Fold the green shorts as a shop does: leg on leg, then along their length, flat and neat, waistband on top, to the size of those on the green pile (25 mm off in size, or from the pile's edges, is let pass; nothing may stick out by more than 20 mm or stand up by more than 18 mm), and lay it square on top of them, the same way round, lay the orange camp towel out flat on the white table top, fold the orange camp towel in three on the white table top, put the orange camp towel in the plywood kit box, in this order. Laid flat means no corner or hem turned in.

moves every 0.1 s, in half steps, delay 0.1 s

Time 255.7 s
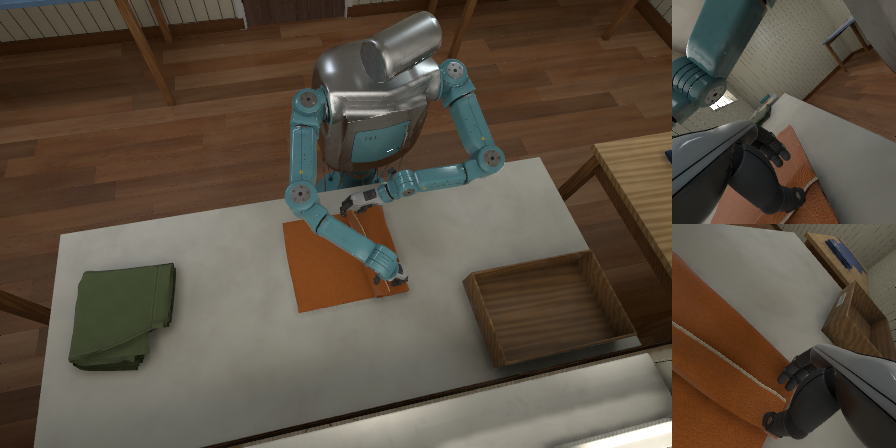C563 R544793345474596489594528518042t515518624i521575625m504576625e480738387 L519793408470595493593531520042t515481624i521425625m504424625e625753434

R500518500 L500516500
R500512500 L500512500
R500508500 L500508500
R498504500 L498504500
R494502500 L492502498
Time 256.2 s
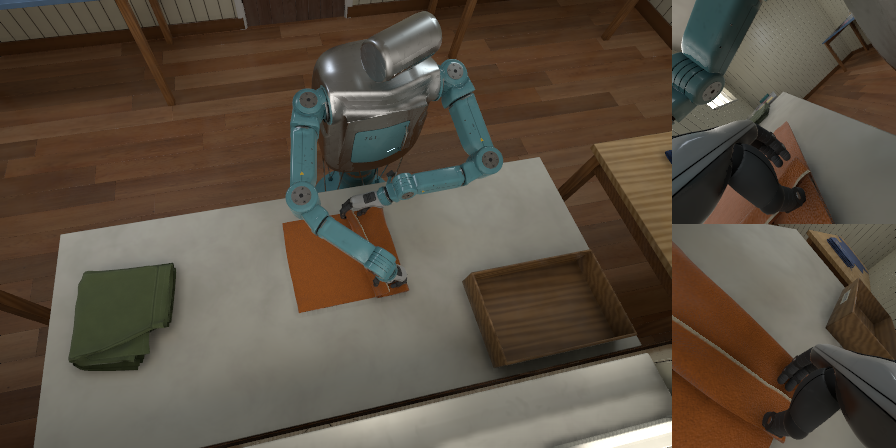C563 R544797345474596489594528518042t515518624i521575625m504576625e480740387 L519797408470595493593531520042t515481624i521425625m504424625e625755435

R488500497 L486500497
R484500497 L482500495
R480500495 L480500495
R480500495 L480500495
R478498495 L480500495
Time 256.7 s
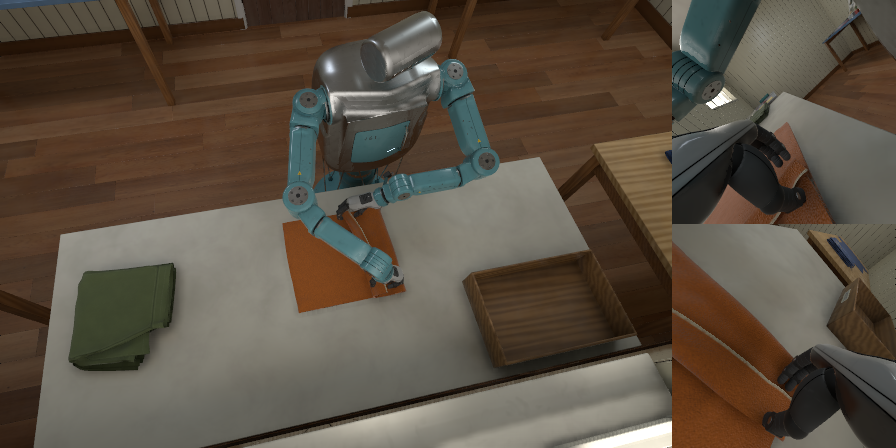C563 R541797344474596489594528518042t515518624i521575625m504576625e477740387 L516797407470595493593530520042t515482624i521425625m504424625e621756434

R478498497 L480500495
R486498497 L488500495t501500501
L496500498
L500500500500500502500
R500500500
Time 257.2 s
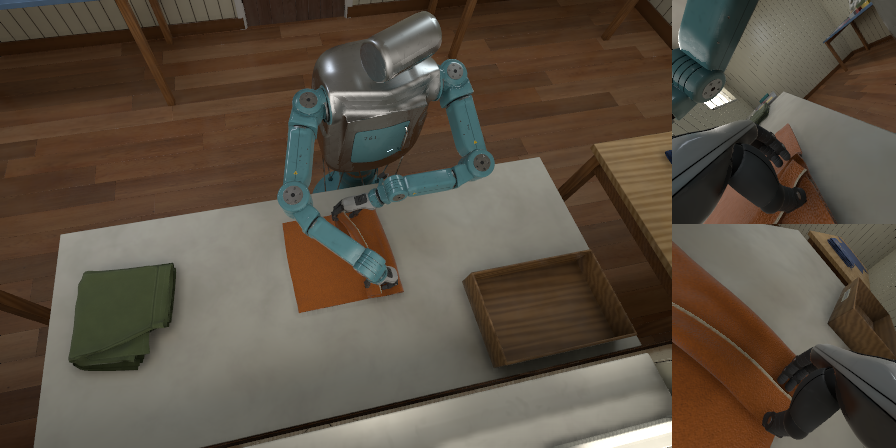C563 R537797344474596489594527518042t515518624i521575625m504576625e474740388 L512797406470595493593530520043t515482625i521425625m504424625e618756432

hold
L502500500t500499499
R504500500 L506500500
R510500501 L510500503
R514500501 L514500503
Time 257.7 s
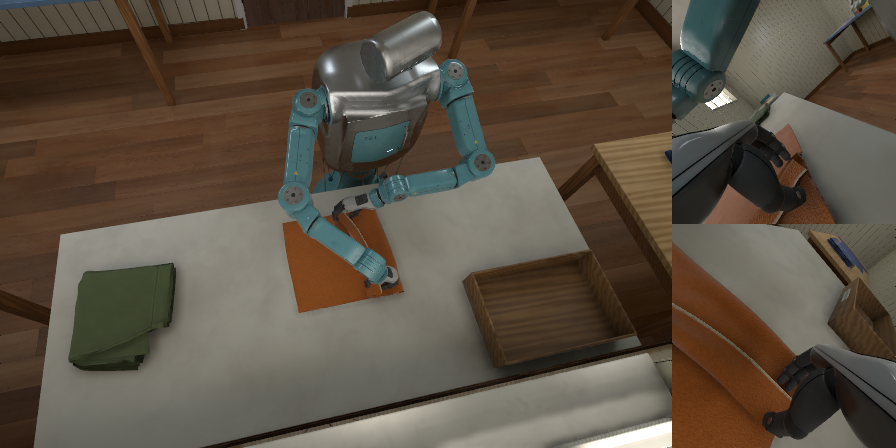C563 R538797344474596489594528518042t515518624i521575625m504576625e475740388 L513797406470595493593531520041t516481624i521425625m504424625e618756433

R516500503 L516500505
R518500503 L518500505
R518500503 L518502503t499501500
R516500503 L516502503
R514500503 L514500503t499502500
